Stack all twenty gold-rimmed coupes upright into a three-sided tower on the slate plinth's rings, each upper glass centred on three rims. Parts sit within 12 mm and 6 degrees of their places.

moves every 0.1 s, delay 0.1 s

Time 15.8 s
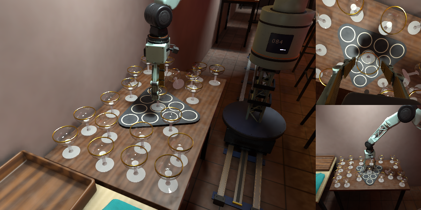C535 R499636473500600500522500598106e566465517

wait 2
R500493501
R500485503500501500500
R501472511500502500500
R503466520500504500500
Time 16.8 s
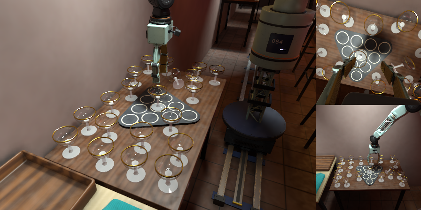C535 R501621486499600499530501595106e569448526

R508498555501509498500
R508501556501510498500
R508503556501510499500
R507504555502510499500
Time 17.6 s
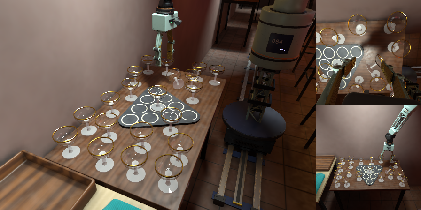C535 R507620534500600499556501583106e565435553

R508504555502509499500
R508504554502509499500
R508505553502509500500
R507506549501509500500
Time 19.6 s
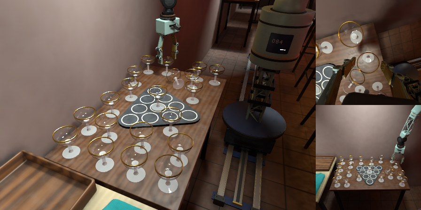C535 R513637573501600500574499567106e554442579

hold
hold
R500499500500501501460
R500500500500501500460
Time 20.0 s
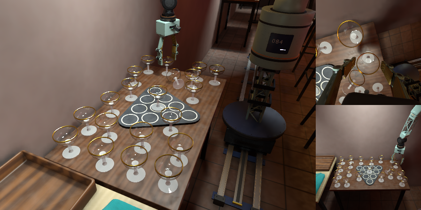C535 R513638573501600500574500567106e554444579

R500500500500500500460
R499500500500500500460
R500500500500500500460
R500500500500500500490
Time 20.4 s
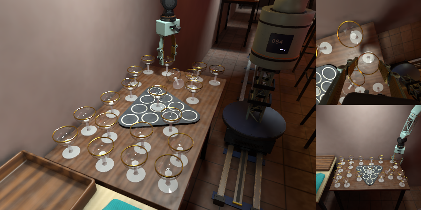C535 R512638573500600500575500567087e554444579

R500499500500500500490
R500494500500500500490
R500487500
R500473500
R500461499
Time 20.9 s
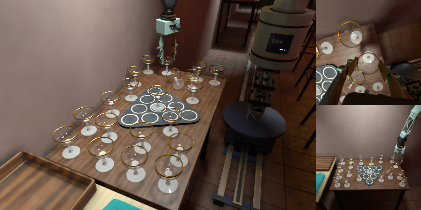C535 R512636573500600500574500567087e555442579

R500450496
R500446490500502499500
R499450476500506499500
R498458462500509499500
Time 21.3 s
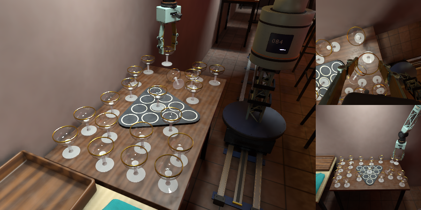C535 R512618571499600500575501566087e565427579

R498474450501511499500
R498488443500512499500
R497501440500513500500
R498508440499513500500
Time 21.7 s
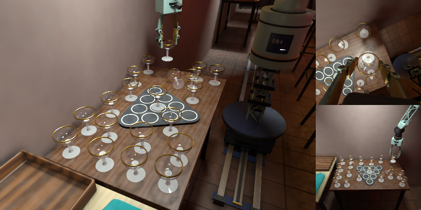C535 R512605556500600501583499556087e572421568

R498513441498513501500
R498516442498513501500
R499519443498513501500
R498522444498512501500
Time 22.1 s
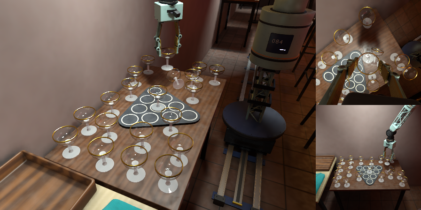C535 R511610529501600502593499537087e572427551

R498524448498511501500
R498526454498510501500
R499527466498508501500
R500525477498505501500
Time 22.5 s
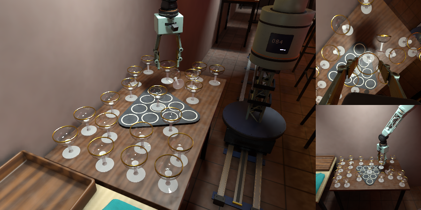C535 R511619507501600502598499521087e571438537

R500519488
R500514495498501501500
hold
R500502501
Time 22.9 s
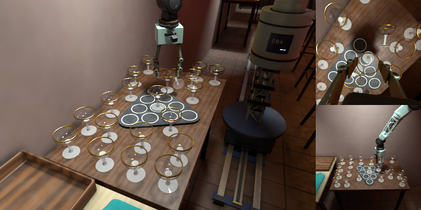C535 R511628501500600501599500516087e568445531

hold
hold
R498502496
R496505492
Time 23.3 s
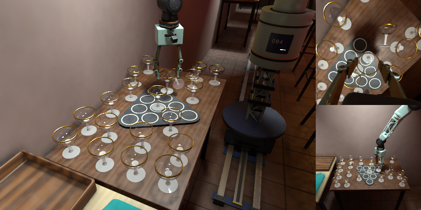C535 R511628501500600500599500516087e568445532

R495510488
R494512487
R495513489
R496511492
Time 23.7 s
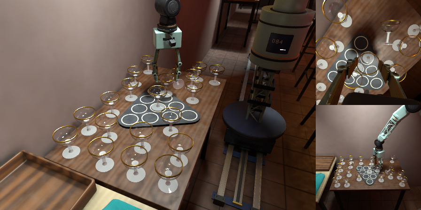C535 R509632497501600501599499516087e567450529

R499509496
R500505499
R500502500
R500501500500500500518
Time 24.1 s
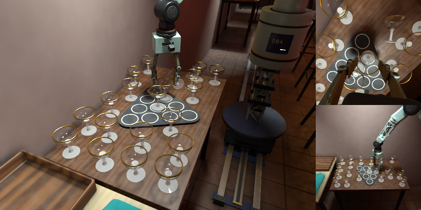C535 R508635495500600500599500516087e566453527

hold
R500501500
hold
hold
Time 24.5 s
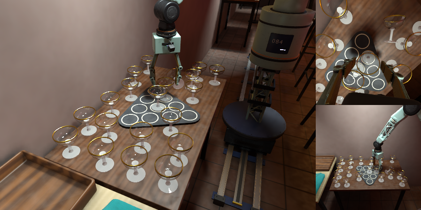C535 R508636495501600500599499516104e566454527

hold
R500494500
R501486502499500500500
R502474509496500500500
R505468517493500499509
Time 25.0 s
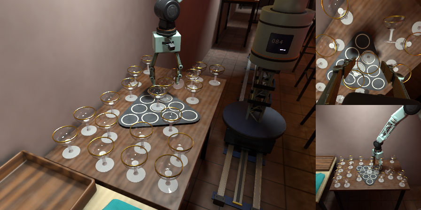C535 R508633495500600500599500516105e566451528

R507472526490499498500
R508481531488498497500
R509489534486498496500
R509494534485498496500
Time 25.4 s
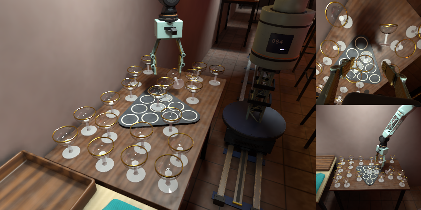C535 R511623504501599488598501517114e568439541

R509498534486498496500
R509502536485498495500
R510504539484498495500
R511507542483497495500
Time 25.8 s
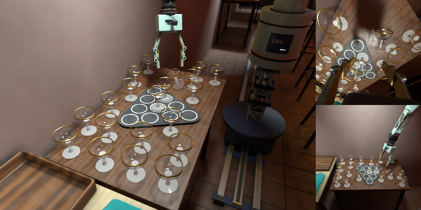C535 R514621518505595470598501520114e563436560

R512510544481497495500
R512514544481497495500
R510519543482498495500
R510523535485498495500
